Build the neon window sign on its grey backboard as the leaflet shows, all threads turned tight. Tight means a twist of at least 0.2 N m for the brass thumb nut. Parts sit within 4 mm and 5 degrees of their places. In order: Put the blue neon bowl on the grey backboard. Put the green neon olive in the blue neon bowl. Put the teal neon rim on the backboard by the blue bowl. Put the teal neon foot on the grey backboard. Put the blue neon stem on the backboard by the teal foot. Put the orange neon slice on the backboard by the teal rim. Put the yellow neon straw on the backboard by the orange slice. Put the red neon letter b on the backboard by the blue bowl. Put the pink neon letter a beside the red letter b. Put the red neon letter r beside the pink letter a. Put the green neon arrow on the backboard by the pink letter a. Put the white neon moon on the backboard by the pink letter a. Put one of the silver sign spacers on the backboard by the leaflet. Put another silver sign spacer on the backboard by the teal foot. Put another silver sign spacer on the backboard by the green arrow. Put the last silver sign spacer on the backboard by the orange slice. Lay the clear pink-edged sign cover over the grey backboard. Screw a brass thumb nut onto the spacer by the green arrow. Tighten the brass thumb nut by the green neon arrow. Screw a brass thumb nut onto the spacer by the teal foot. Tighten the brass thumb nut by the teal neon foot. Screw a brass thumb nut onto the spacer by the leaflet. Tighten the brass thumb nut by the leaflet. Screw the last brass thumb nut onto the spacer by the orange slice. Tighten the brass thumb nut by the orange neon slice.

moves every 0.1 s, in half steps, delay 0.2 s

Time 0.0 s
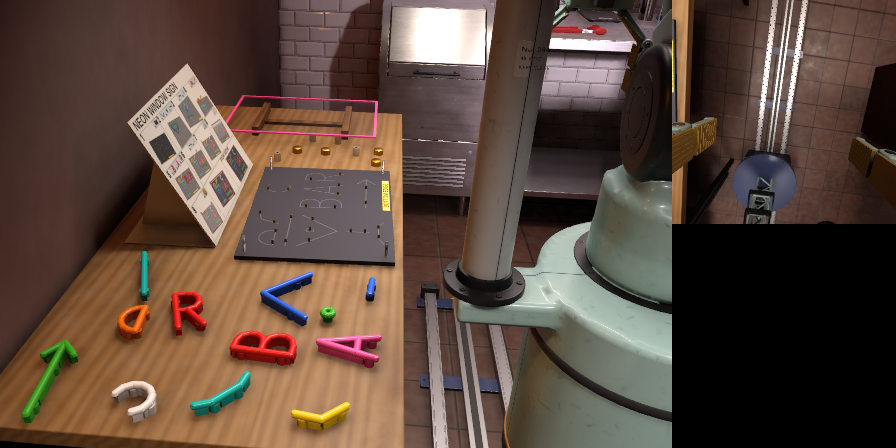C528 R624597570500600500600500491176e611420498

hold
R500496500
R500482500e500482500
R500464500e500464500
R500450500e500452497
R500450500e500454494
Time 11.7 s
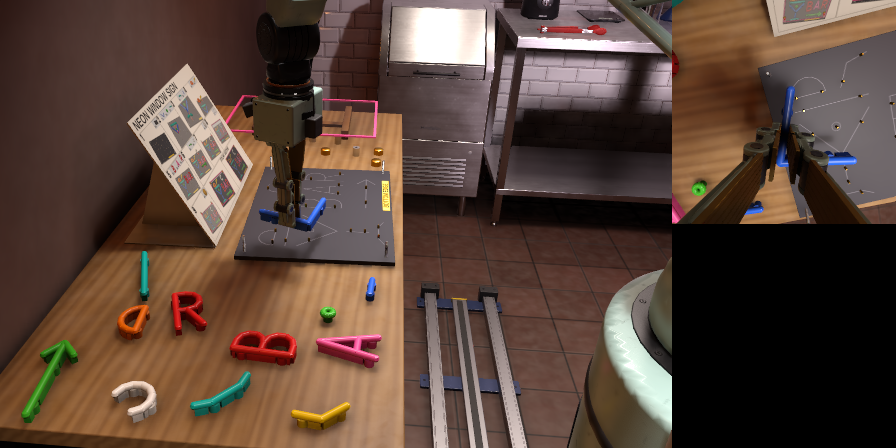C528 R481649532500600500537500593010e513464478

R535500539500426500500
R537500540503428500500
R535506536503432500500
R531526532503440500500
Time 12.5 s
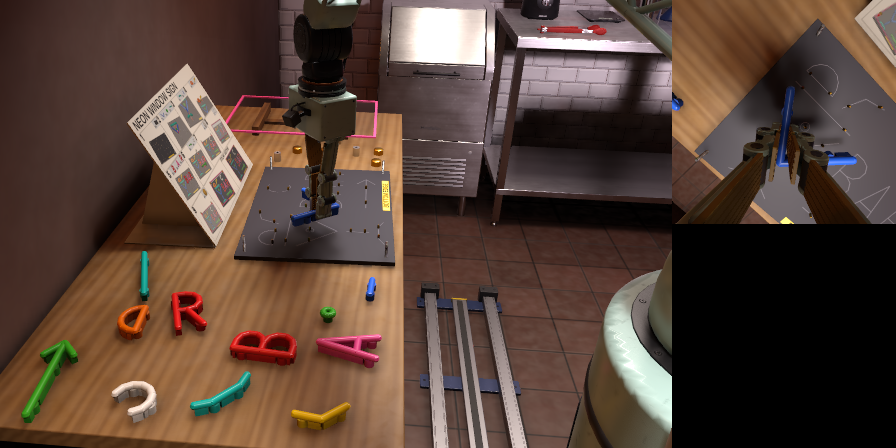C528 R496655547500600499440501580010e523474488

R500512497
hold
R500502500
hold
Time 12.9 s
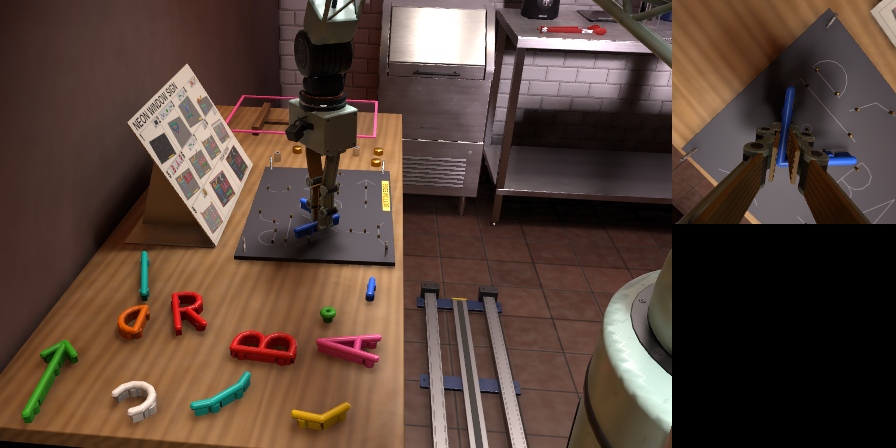C528 R496660548500600500440500580010e522476489

hold
R500504500
R500508500
R500510500
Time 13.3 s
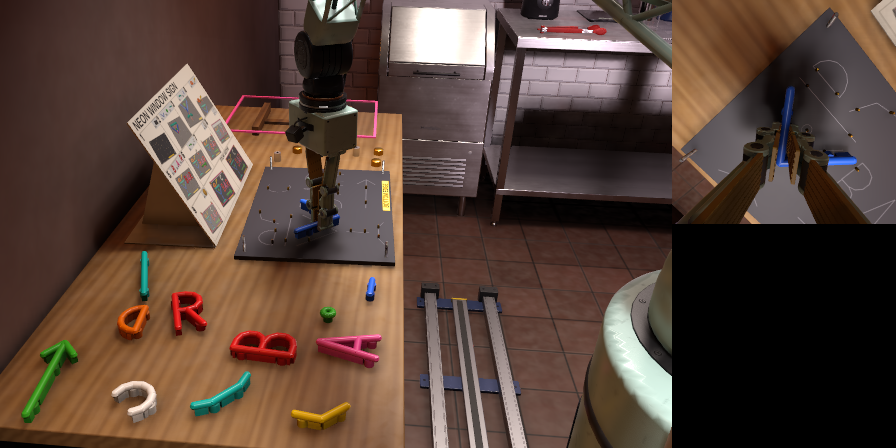C528 R496660548500600500440500580010e522476489

R500510500
R500510500
R500512500
R500510500
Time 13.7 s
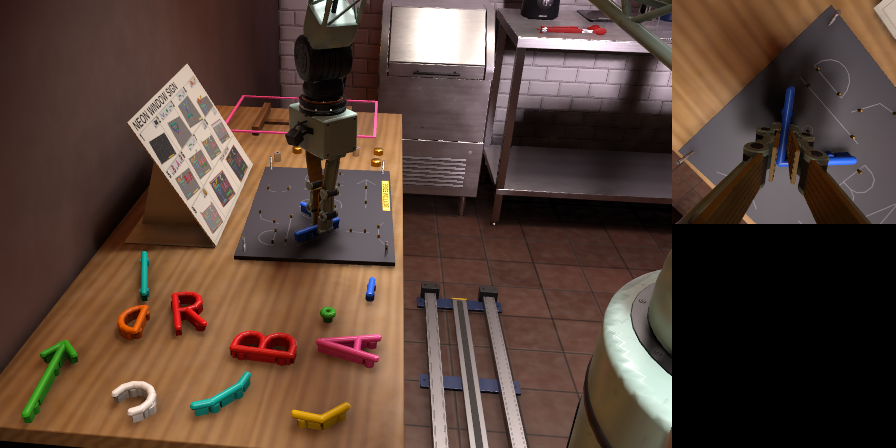C528 R496662548500600500440500580010e522478490

R500508500
hold
hold
hold
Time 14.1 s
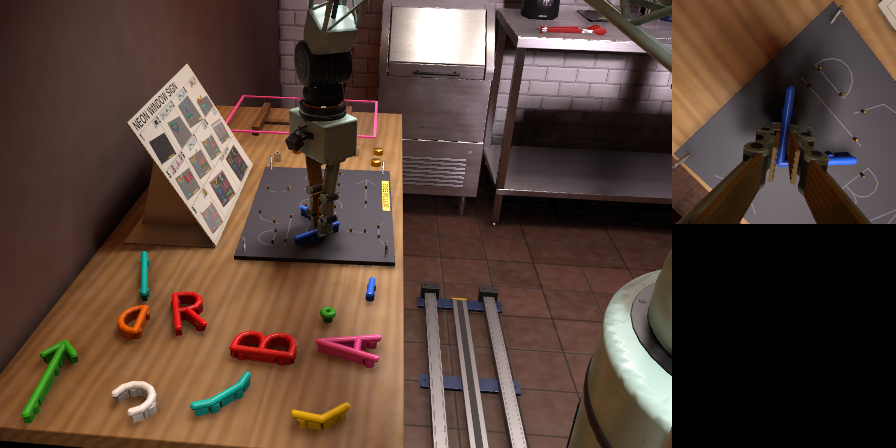C528 R496664548500600500440500580010e522479490

hold
R500502500500500500512
hold
R500500500
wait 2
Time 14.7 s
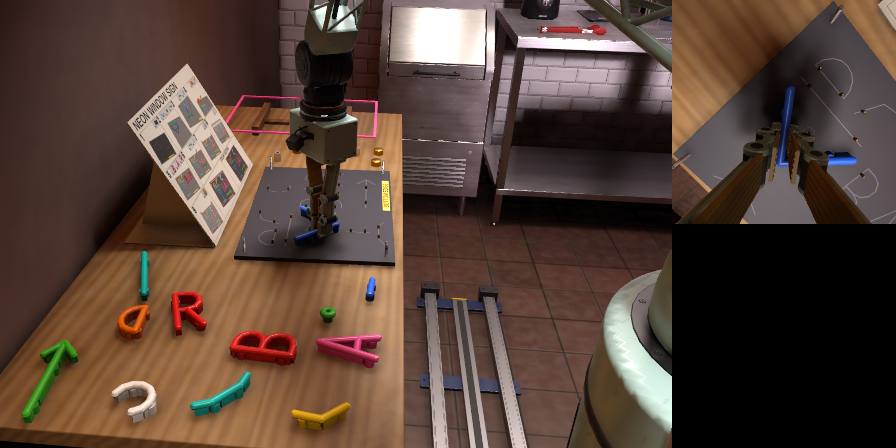C528 R496664548500600500440500580012e522480490

hold
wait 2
R500492500
R500478500
R501456496
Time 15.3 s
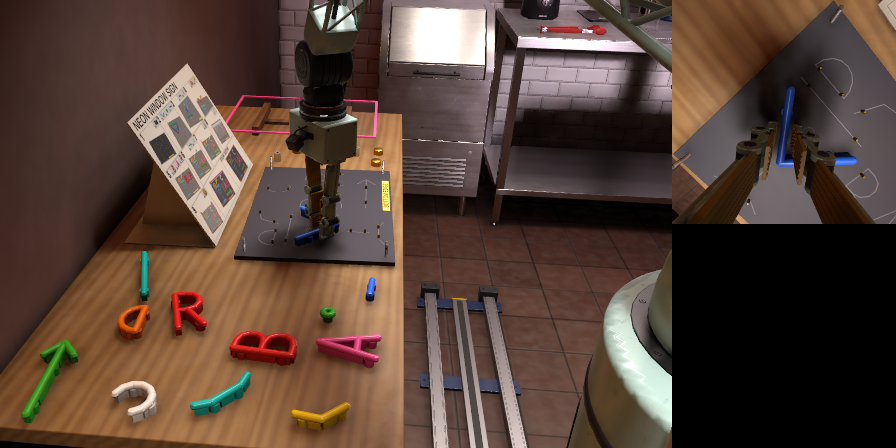C528 R496664548500600500440500580022e522479490

R502434486500504500500
R501436459500512500505
R503460420500524500500
R502488388498532499510
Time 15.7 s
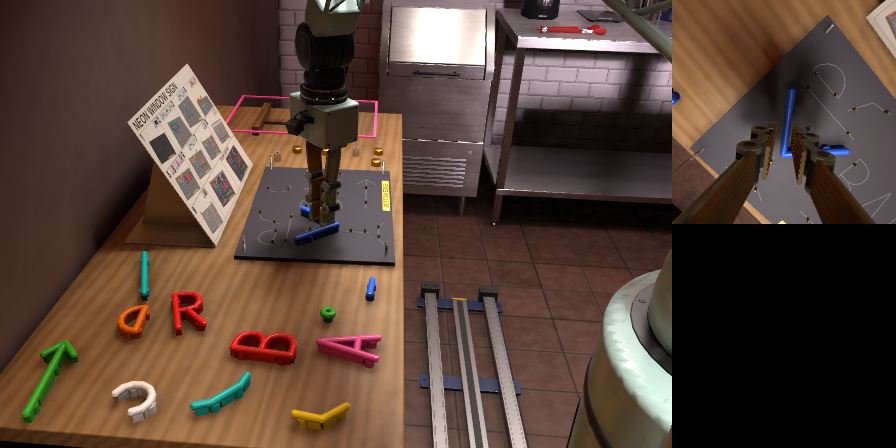C528 R496653546500600501442499581022e523472487

R503498372497536500500
R502498367496538499505
R505500366496540499500
R505502366496540499505
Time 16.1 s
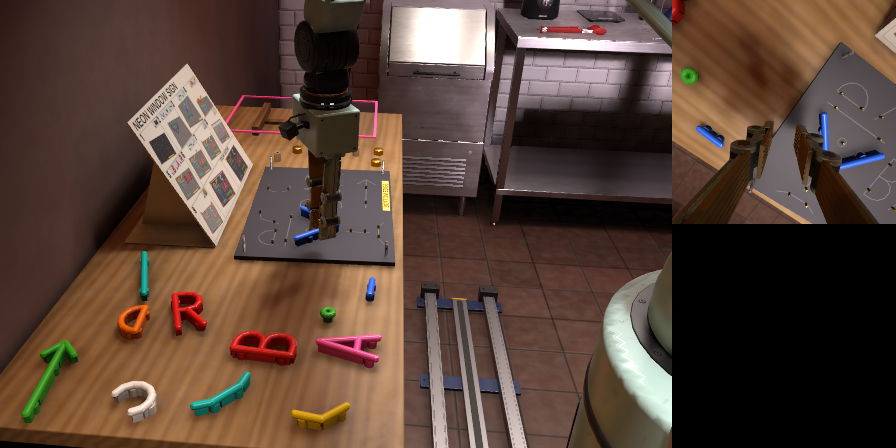C528 R497650522499600502463498593035e520459479

R505502366496538499500
R506508375493536499504
R504520392493532499500
R505534425494522498500
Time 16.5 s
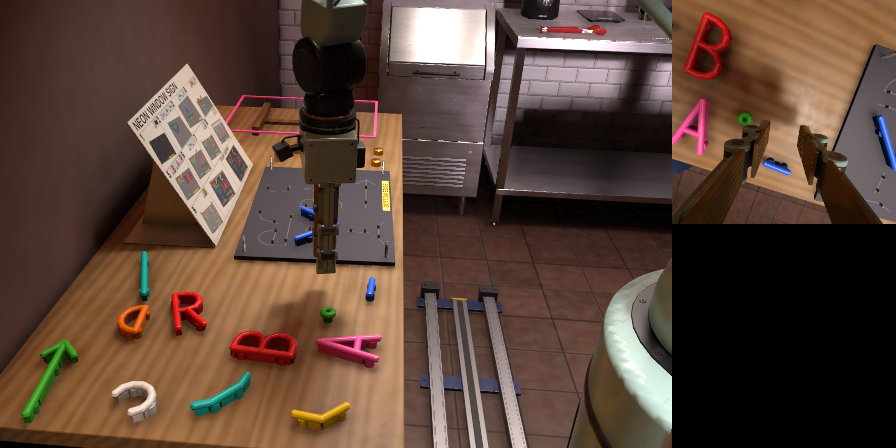C528 R497651490499600502494497600047e511451468

R502542462496510499500
R501536490
hold
R499502502498500499500
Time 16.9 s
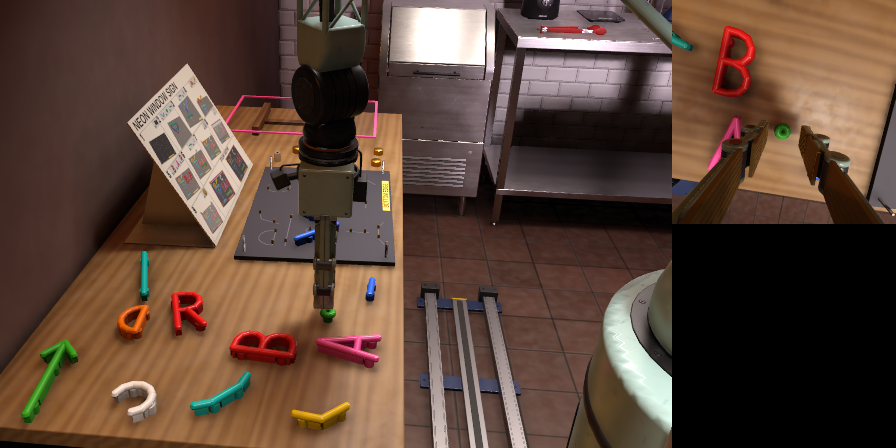C528 R498657480499600501505499600047e506454468

hold
hold
R496514499
R496526499
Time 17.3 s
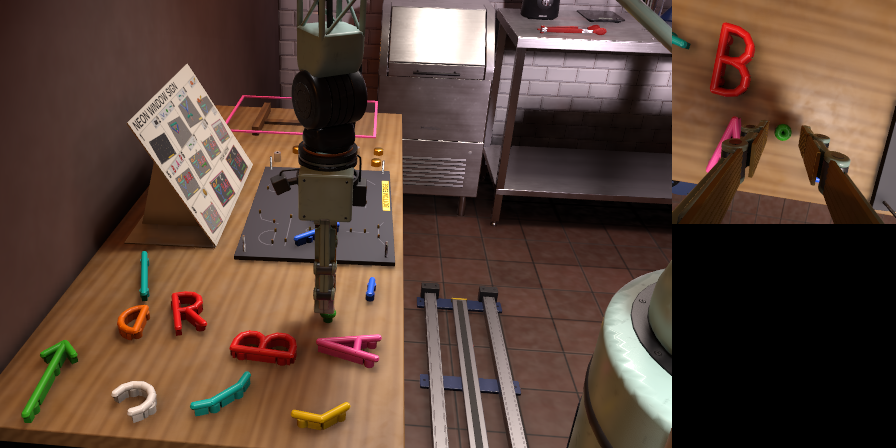C528 R498659480500600500505500600047e506457469

R496538499
R497534500
R497520500
R500508500
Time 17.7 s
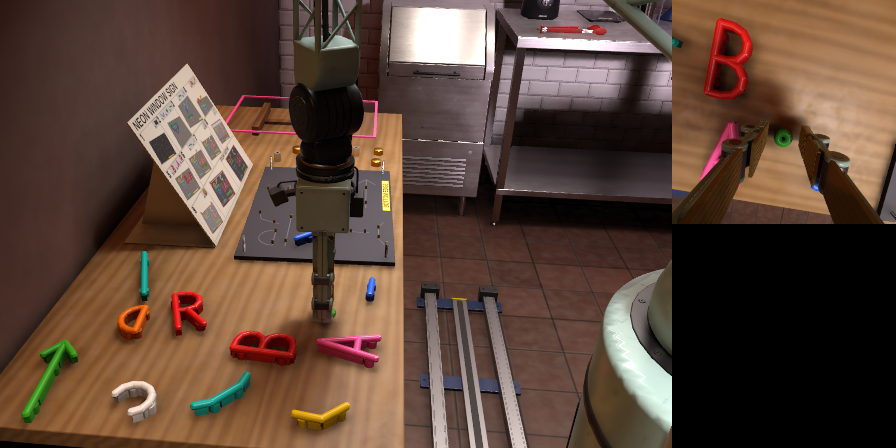C528 R497664480500600500505500600047e504461471

hold
R500500500500500500470
hold
hold
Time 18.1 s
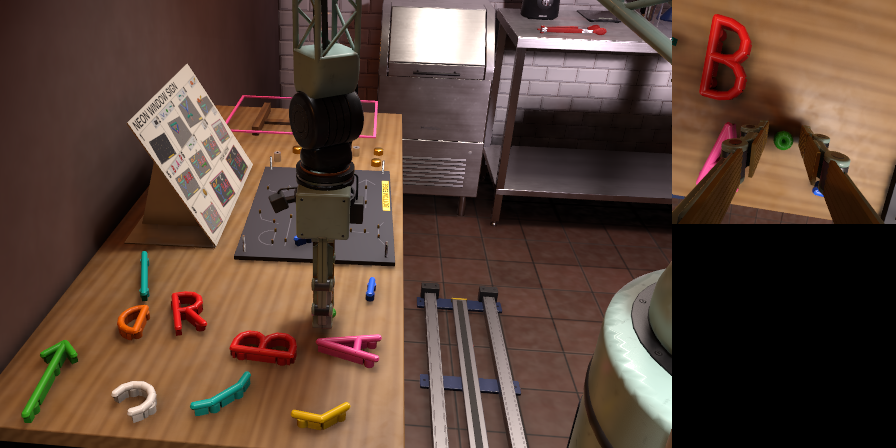C528 R497666480500600500505500600047e503464472

hold
hold
hold
hold
